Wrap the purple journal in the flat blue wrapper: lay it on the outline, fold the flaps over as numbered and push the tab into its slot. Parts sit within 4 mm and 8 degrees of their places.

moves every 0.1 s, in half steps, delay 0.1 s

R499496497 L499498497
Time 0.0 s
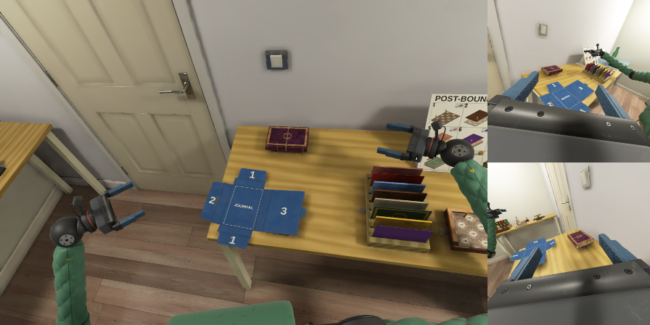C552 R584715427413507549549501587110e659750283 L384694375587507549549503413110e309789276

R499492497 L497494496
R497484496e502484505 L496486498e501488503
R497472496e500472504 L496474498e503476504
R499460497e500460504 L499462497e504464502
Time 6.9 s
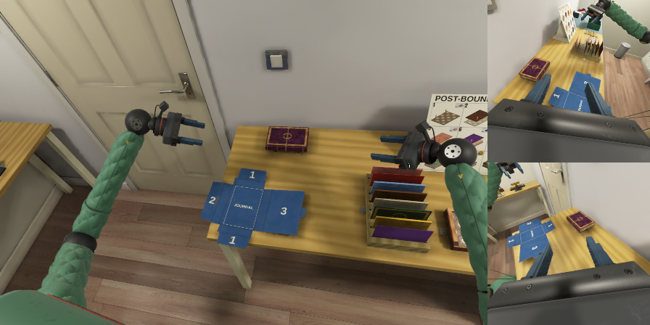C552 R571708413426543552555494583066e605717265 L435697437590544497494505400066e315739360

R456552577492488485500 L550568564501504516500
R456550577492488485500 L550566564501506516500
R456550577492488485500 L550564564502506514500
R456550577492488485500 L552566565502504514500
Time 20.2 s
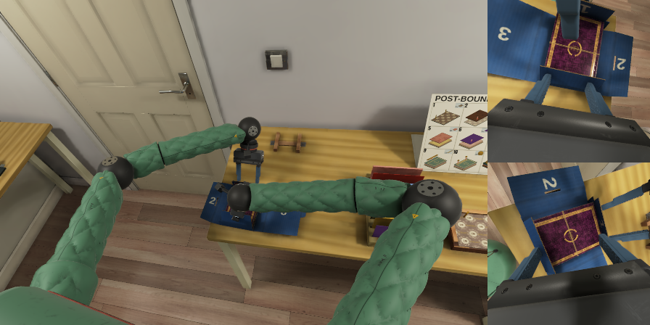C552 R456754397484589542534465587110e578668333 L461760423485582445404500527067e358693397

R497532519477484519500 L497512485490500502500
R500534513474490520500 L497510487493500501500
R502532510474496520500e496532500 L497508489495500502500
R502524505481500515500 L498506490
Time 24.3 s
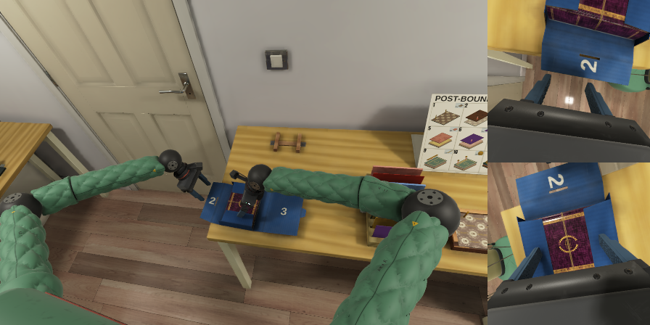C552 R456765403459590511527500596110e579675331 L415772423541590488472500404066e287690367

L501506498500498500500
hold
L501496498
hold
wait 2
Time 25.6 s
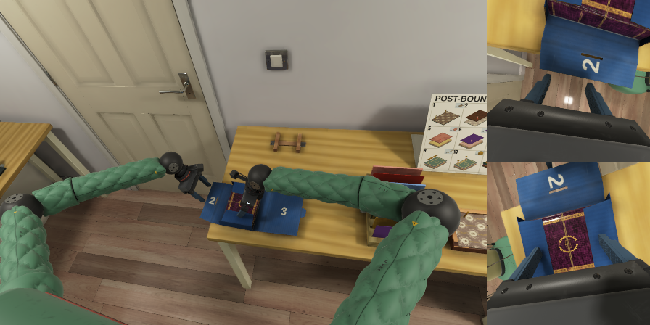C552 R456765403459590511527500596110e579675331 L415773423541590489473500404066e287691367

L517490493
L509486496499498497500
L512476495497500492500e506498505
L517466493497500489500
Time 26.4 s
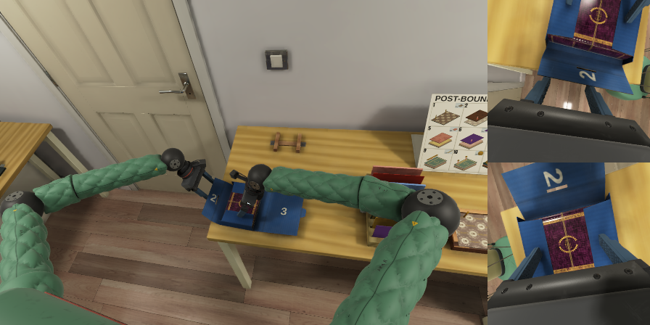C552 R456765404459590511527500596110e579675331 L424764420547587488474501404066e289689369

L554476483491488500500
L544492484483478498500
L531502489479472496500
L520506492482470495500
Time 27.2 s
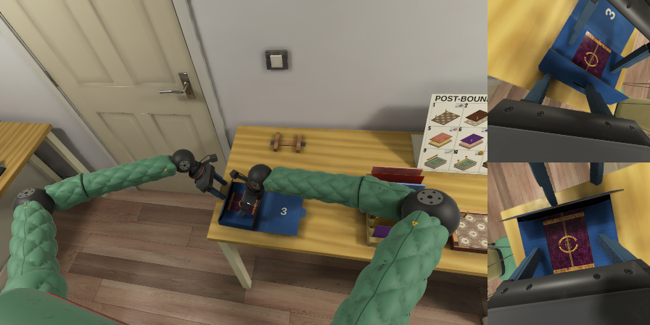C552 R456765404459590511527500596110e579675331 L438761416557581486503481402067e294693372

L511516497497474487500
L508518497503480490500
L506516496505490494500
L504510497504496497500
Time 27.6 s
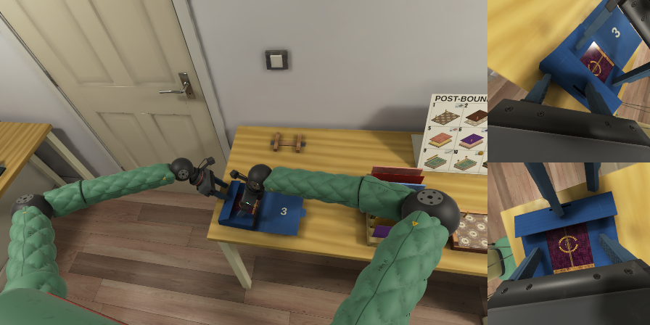C552 R456765404459590511527500596110e579675331 L441765416565576495519477405067e291696369

L504504497
L504504497502500501500
hold
hold
R502494496
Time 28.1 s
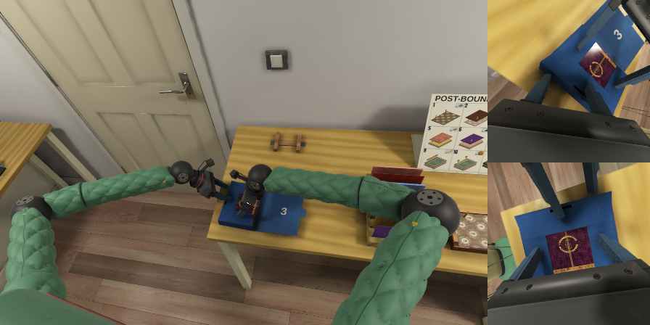C552 R456765404459590511527500596110e579675331 L441766416567574497521477405067e291697368

R505484494501500498500
R518470487505502494500 L502504496504500502500
R532458478510502489500
R544460466517504484500
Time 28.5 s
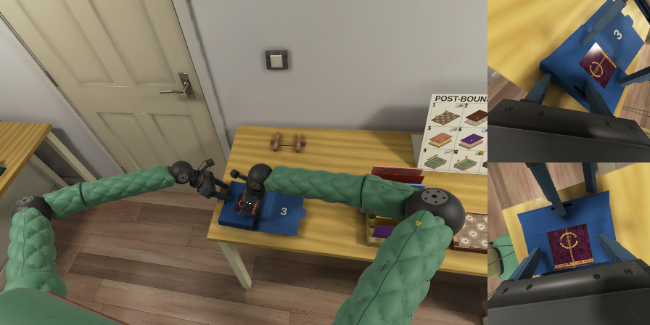C552 R458761402462591514527497596110e580673330 L441766416567574497521478405067e291697368

R550474458523506478500e528462476
R554480456524508474500e525466477
R554482456524508474500e523472478
R556484457524506474500
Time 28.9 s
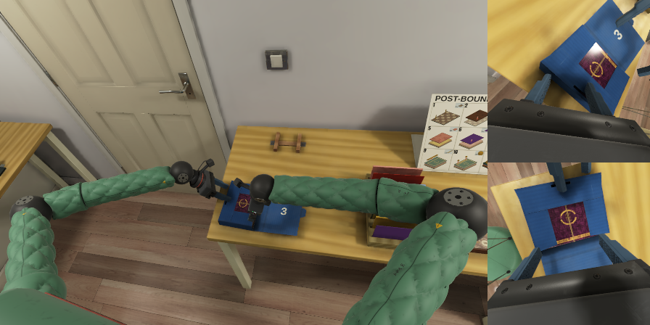C552 R469756394477593530530477593110e587664324 L441766416567574497521478405066e291697368

R559484456524506474500
R557486455523506476500
R558488453523508476500e520502474
R559488454524508474500e519500476
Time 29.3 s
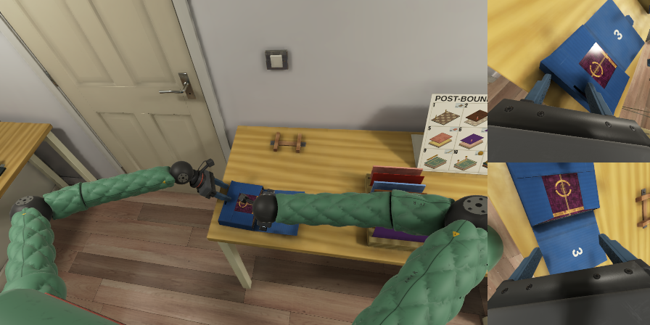C552 R483753383498587549527453584110e595661315 L441766416567574497521478405067e291697368

R559490456524506474500e516504477
R555502458523506476500e512514481
R551520461520506479500
R537538476513504484500
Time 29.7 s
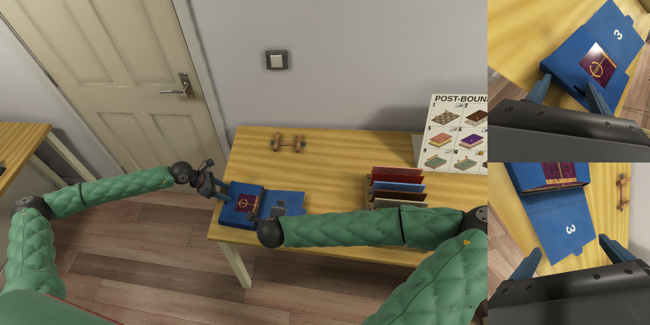C552 R494754375515576563521436573110e598664310 L441766416567574497521478405067e291697368

R517544493
R504538502
R500524500
R499510497
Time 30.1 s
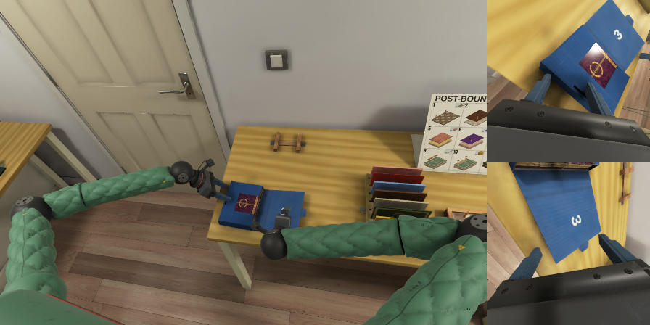C552 R496761375518574564519433572110e598669310 L441766416567574497521478405067e291697368

hold
R501498498
Re497494505
hold
hold
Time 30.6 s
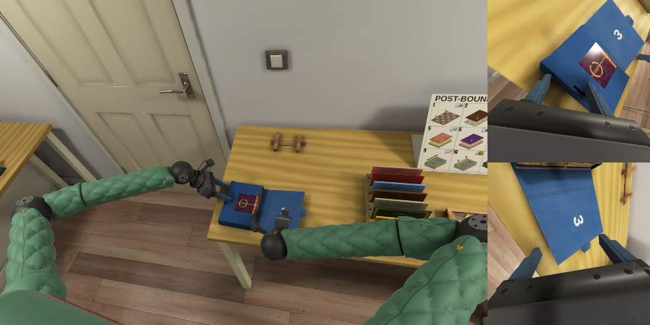C552 R496762375518575564519433572110e597669311 L441766416567574497521478405067e291697368

hold
hold
R504498497
hold
hold
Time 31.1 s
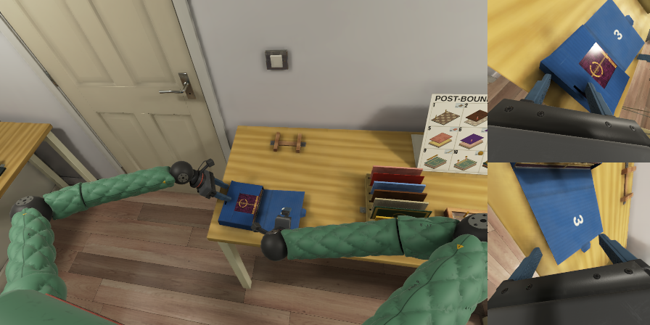C552 R496762375518575564519433572110e598669310 L441766416567574497521478405067e291697368

hold
R503498504
R505498512502502501500
R508498524
R509492531
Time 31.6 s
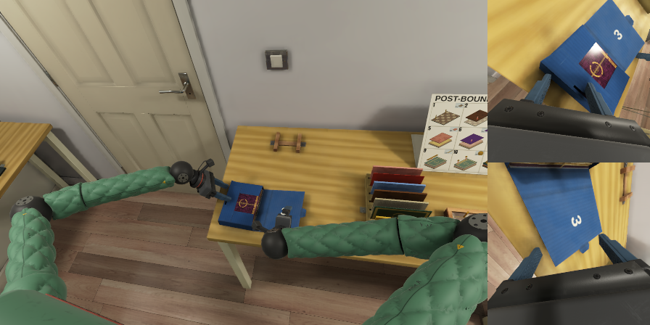C552 R497762377518574565520433571110e598669310 L441766416567574497521478405067e291697368

R504462522500502500500e494478508
R495432511502506501500e495462511
R479412505502516501500e478462529
R466412505499528502500e464472549
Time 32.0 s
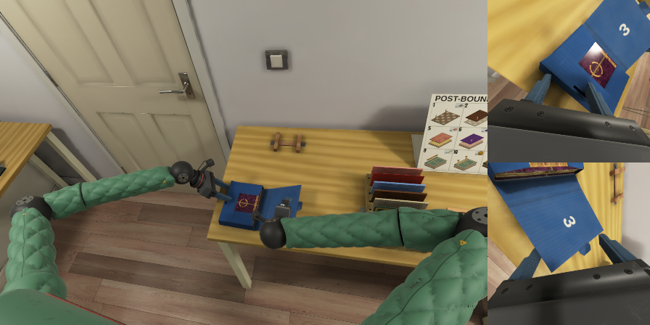C552 R497753381520574564523433570110e597664311 L441766416567574497521478405067e291697368

R453420509497534505500e453480561
R443432511497536510500e447490565
R436446515496534516500e445504559
R435464518496530521500e452516550
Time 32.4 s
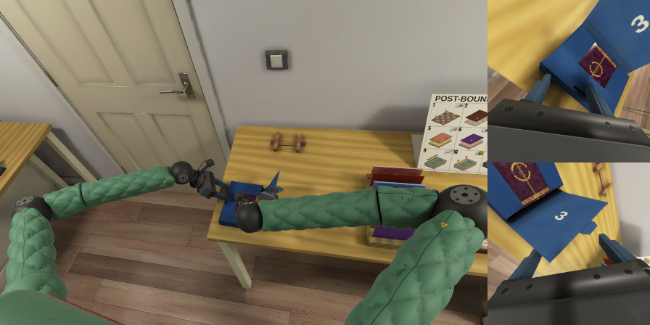C552 R486737383530577556543436564110e588659323 L441766416567574497521478405067e291697368

R438482524495528527500e460528538 L502504496
R444502530494524529500e467536530
R452514536495520531500e477544518
R459526535494516533500 L502504496502502501500
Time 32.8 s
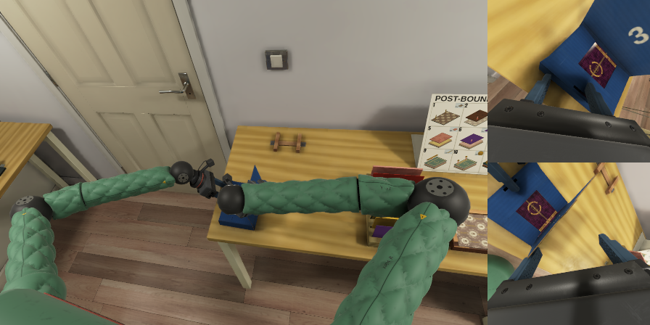C552 R472736391523586546568452555110e579666332 L441766416567574497521478405067e291697368

R469532534494516533500 L502504496503502499500
R477538527493516535500 L502504496504500497500
R486536520495514536500 L500504496505500496500
R490536515495514536500 L500504496505500496500
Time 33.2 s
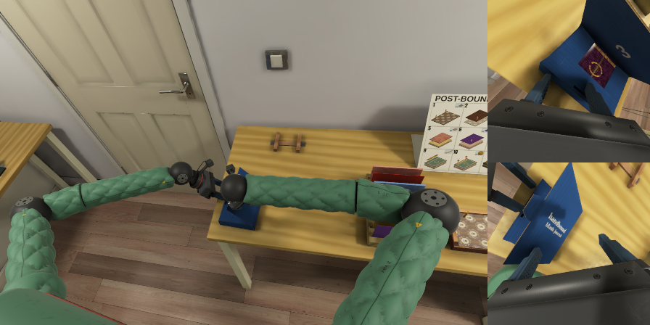C552 R467743397508591540582471549110e579675331 L441766416569573498520478405067e290697368

R493536510494514533500 L502504496505502496500
R492536503493514535500 L502504496503502495500
R496532500493514535500 L499504497503502495500
R497530496493512535500 L499504497503500495500
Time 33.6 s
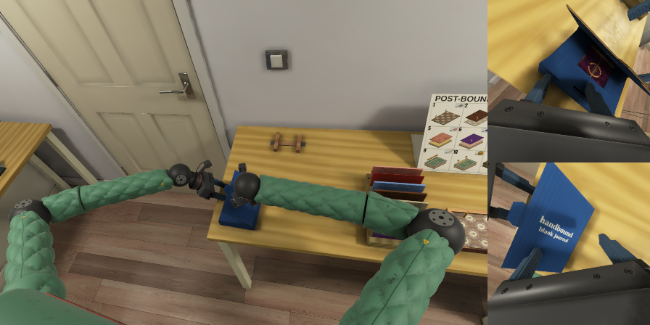C552 R465751399489593536591495540110e583687324 L441766416573569498519477404067e289699366

R497530496493512535500e520546461 L501504498503500495500
R496532495493510535500e518546460 L501504498501502494500
R492532498493506535500e512546463 L499502497498502490500
R490534502493500532500 L499502497496504487500
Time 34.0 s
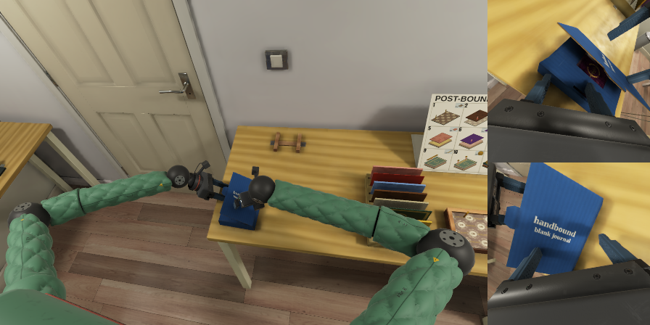C552 R464758398468589533592521532110e588696315 L441766416577564497517476405067e288701364

R487526507495492518500 L496500498496514487500
R491520509501486503500 L495498497496524491500
R495510506503488495500 L492498498496532500500
R500506500503494495500 L493498501496536507500
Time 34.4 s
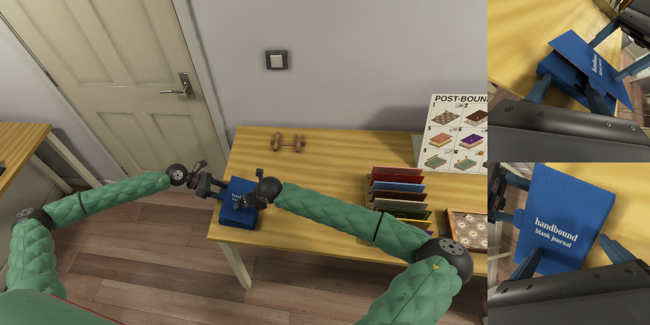C552 R462763400457586528587531537110e588702312 L440766416581557486504470405067e288705362

R501500498503496495500 L493494501499538511500
R501500498 L494496499499538511500
R501500498502498496500 L494494499500538513500e552494543
R501500498502498496500 L491494500499536515500
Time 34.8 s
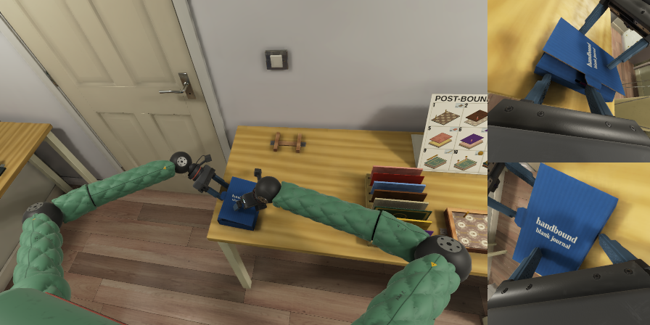C552 R462764400459587528587528540110e587701313 L438766417568563462479467408066e297705369

L492492503500536518500
R499498497501498498500 L492494503499534520500
R499498497 L494490504500532522500
R498498499503498499500 L494490504497530523500
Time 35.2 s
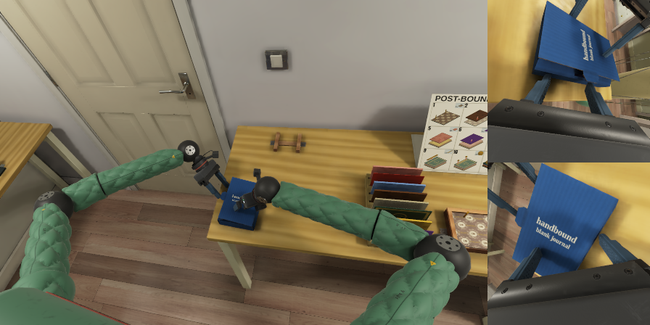C552 R462764400460587528587527541110e587701314 L436765418547571447462462416066e306702377

L496488503493522528500
R501500498501500498500 L499486502492516529500
R501498498501500498500 L500488500493510523500
R501498498 L501492498494504515500
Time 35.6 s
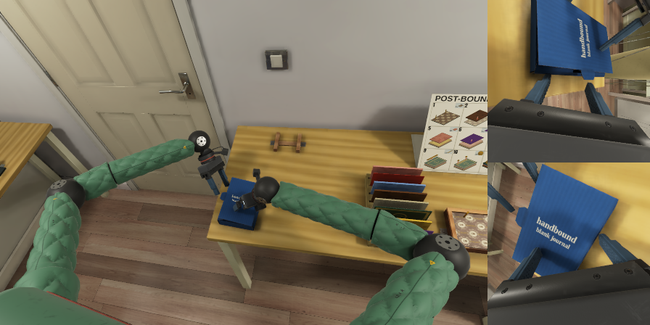C552 R461764401461588529587526541110e587701314 L435763419528574439459451423067e315699383

hold
L501496498
hold
hold
L505498496503490499500
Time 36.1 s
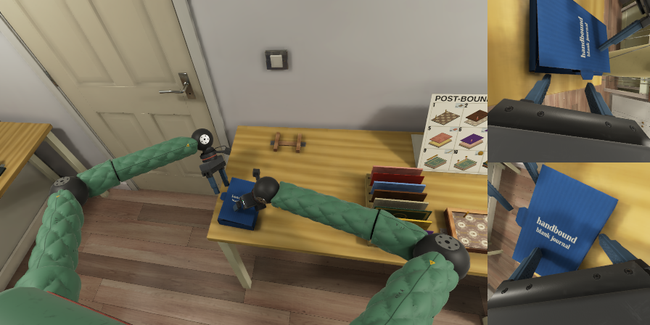C552 R461764401461587529587525541110e587701314 L435762419524574437461448424066e318697385

R502498496501500498500 L508500493507480499500
L507504490518480496500
R499498497 L505508491528484494500e471494487
L506508492532486494500
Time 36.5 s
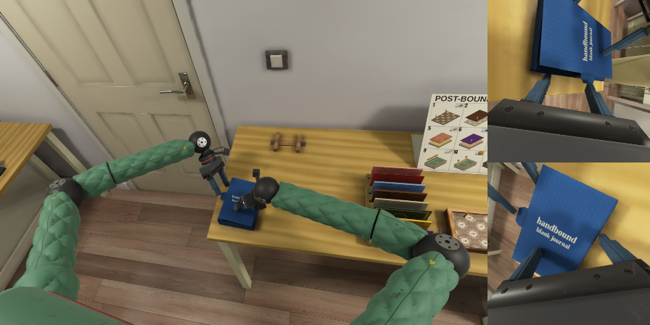C552 R462764401461588529588525541110e587701314 L436763418531578445469454417066e313697382

L508508493532486494500
L508506493526484493500
L505504494519482494500
R501500498501498498500 L505500496511486497500
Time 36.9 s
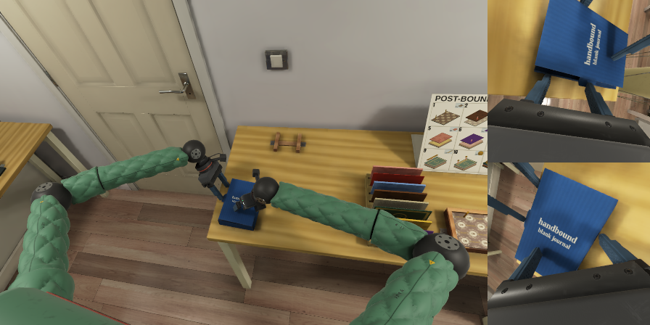C552 R462764400462588529588524541110e586701314 L437766417540586467477474406066e304695378

R501502498502498496500 L505500496507494499500
R501502498503498495500 L504500497504496500500
R501502498503498495500 L505500496503494499500
R501500498502498496500 L505498496501492498500
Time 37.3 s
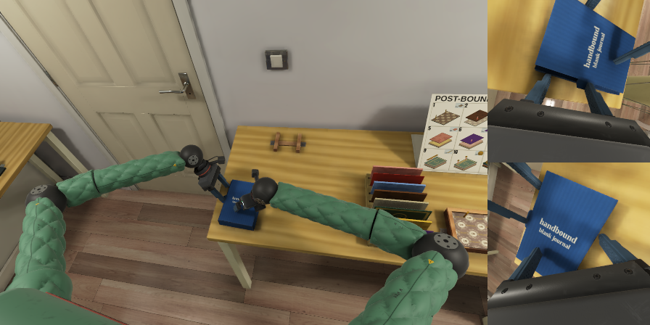C552 R462765401464588530588522542110e586701315 L438766417543587475483481403067e302695377

L505498496500490500500
R501498498503500499500 L501498498500498500500
L498498499500508500500
R501498498501500498500 L496496500499512502500
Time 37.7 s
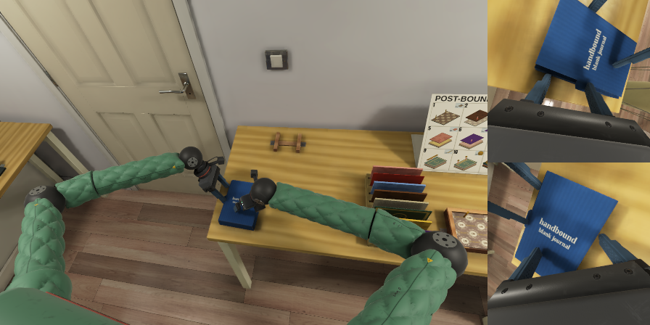C552 R462765401466589531588519543110e586701315 L438766416544587477486481403067e301695376

R501498498 L496496500499512502500
R502498496 L498496499498508499500
hold
hold
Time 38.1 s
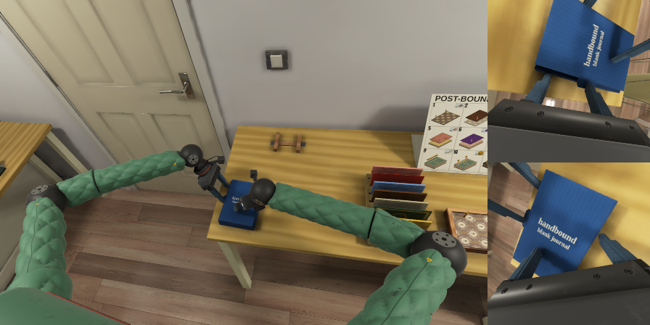C552 R462765401466589531588518543110e586700316 L437766417542586473480480404067e302695377

hold
R501498498 L499500497506508496500
L498502499509516491500
L496504500510518485500
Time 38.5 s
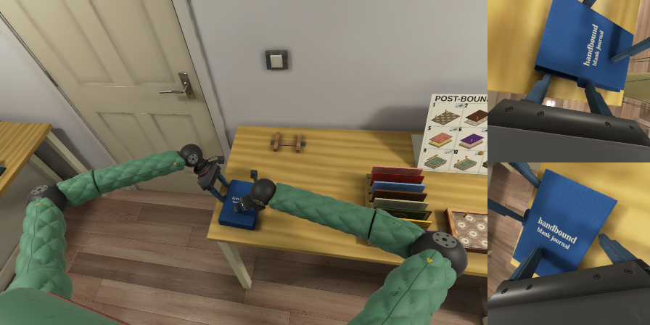C552 R462766401466589531588519543110e586700315 L437766417543586473477481404066e302696377

L496504500508512480500
L500504500509502478500
L504502497509494478500
L505500496505492482500
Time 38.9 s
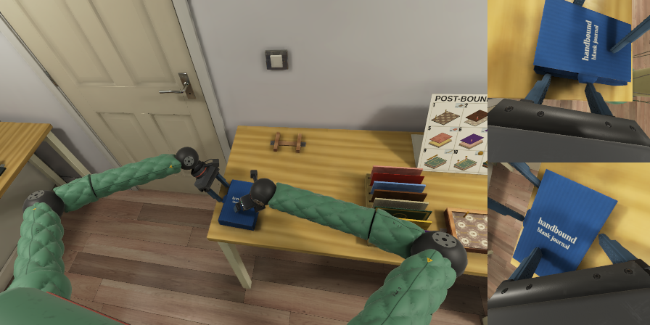C552 R462766401466589531588518543110e586700316 L436768417552582475468491406066e298699373

R501496498499500502500 L505498496498494490500
R501496498498500504500 L505496496493494496500
R501496498498500504500 L504494497487496503500
R499494497499502506500 L504492497486496509500
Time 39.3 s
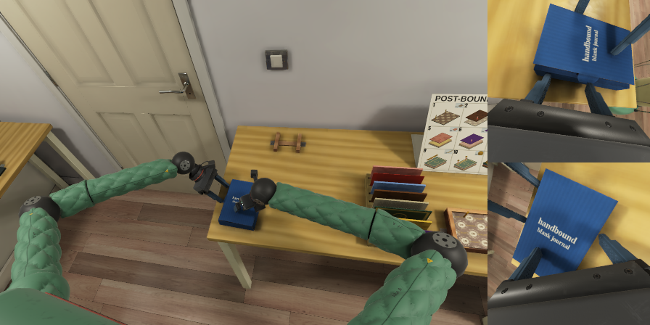C552 R462765401465589530588520543110e586701315 L437768417560577477472493404066e295701370

R499494497499502506500 L505490496487494516500
R500494496497500505500 L505490496490492520500e529484526
R499494497498500504500 L504490497493490519500
R499496497 L504494497496492516500
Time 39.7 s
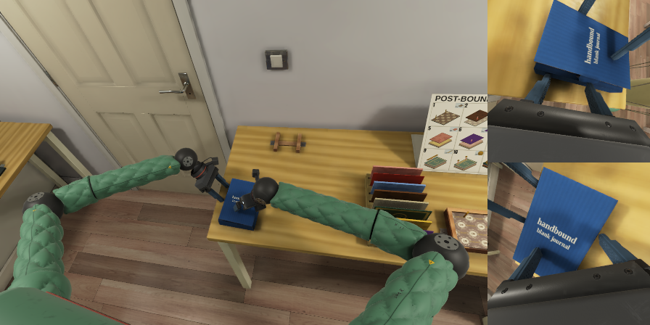C552 R462765401462588529588524542110e586701314 L437767416553580472477482404066e298698373

L504498497501494512500
R499498497499500502500
hold
hold
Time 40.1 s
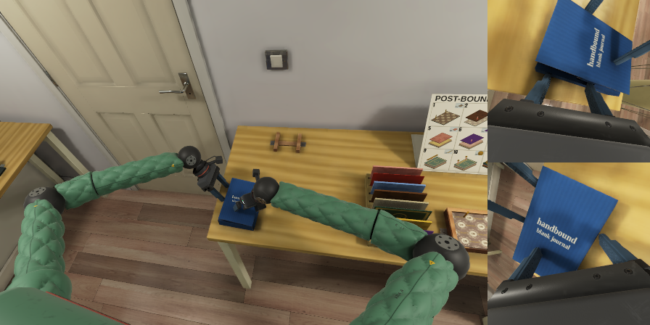C552 R462765401461588529588525541110e586701314 L438766417548584474483479404066e300696375

L502496496499498502500
L502496496500498504500
R501498498502498496500 L502496496502498505500
R501500498503498495500 L502498496502500505500
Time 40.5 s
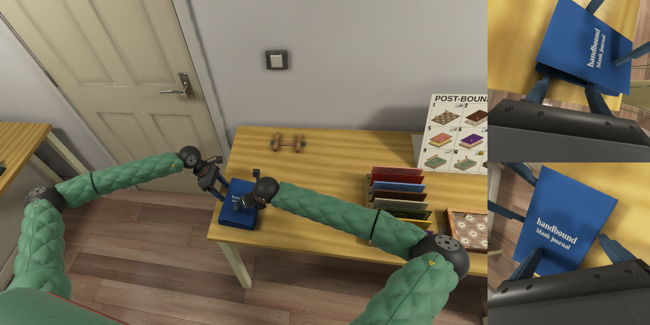C552 R462765401461588529588525541110e586701314 L438766416547585474484479404066e301696376

R501500498503498495500 L502498496503502504500
R501502498503498495500 L501496498503502504500
L501496498
R501502498504500497500 L501496498502504501500
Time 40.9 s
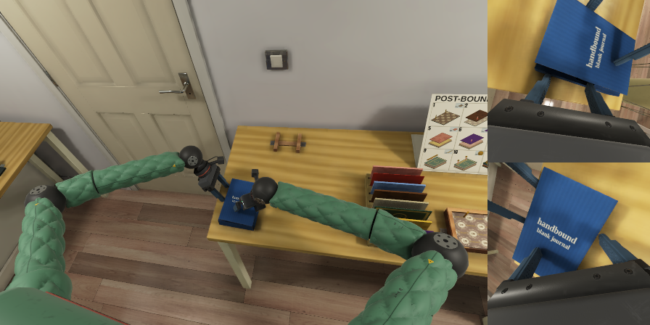C552 R462765401464589530588522542110e586701315 L438766416544586475485480403066e301695376

R502502496505500496500 L499496497500508500500
L498496499500508500500
L500496500500506500500
hold
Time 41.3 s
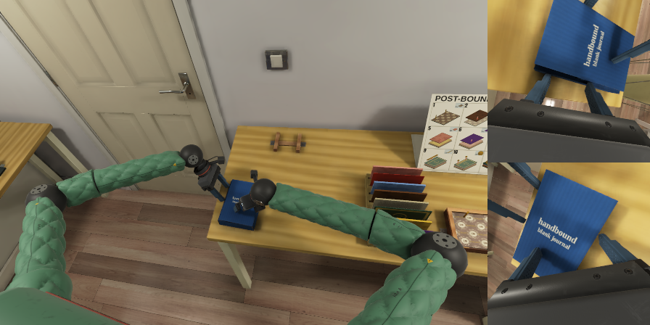C552 R462765401466589531588519543110e586701315 L437766416542587473480480404066e302695377

hold
hold
R503500499502500496500 L499498497
R504502497504500493500 L498498499497502501500
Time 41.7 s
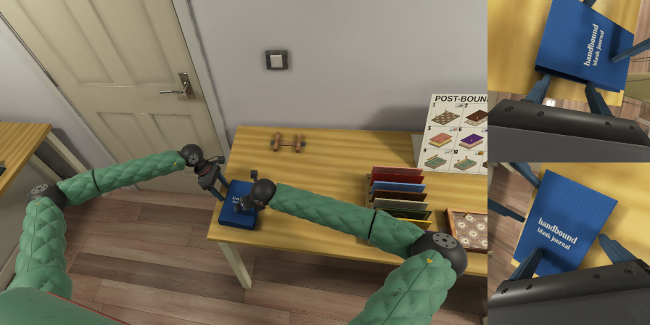C552 R462766401466589531589519543110e586701315 L437766417542587473479480404066e302695377

R503502499505500491500 L498496499
R503504499505498489500e489492517
R503506499504498488500
R503508499503500490500 L501498498500502500500
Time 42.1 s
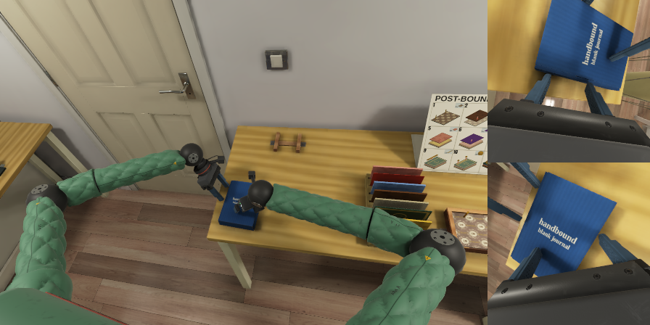C552 R462766401471589534589512544110e585700317 L437766417541586471478479405066e302695377

hold
hold
hold
R504506497501500498500 L499494497
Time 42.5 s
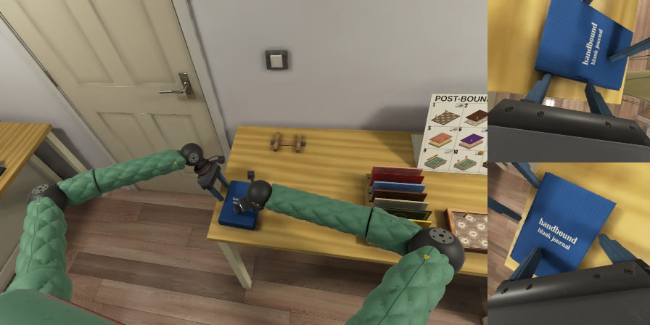C552 R462766401472590534589511544110e584699318 L437766417541586471478479405066e303695377

R505502496500500500500 L496492498500500500540
R509488491497500505500 L488486501500502500540
R512470486495500511500 L481476502500504500540
R515444476 L471456499500504500533
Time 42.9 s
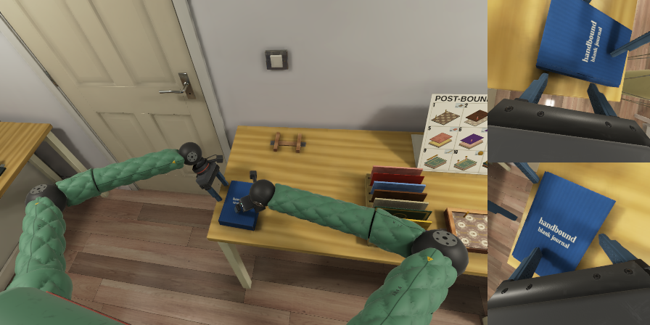C552 R463765400468589532589516543110e586699316 L435765417541586470477478405088e302695377

R515428467499500502500 L462440499
R514426464e522466489 L458434499
R514434469e518466491 L462440499
R509452478 L476458499
